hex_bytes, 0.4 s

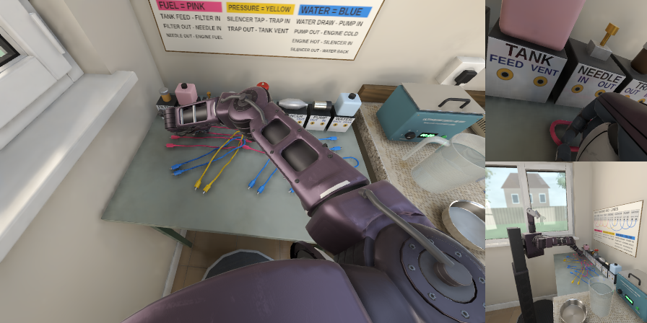R -176 522 490, -19 97 15, 61 0 79, 0, tips 15 33 90, 16 45 92, 5 37 53, -8 34 48, -18 33 44. Base. Head -18 56. Camera 527, 0 83 55, 100 0 0

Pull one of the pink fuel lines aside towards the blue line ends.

873805639800800800FFF7D877C8807D887E8848008008008018097EA7FE8037F4800800800800800
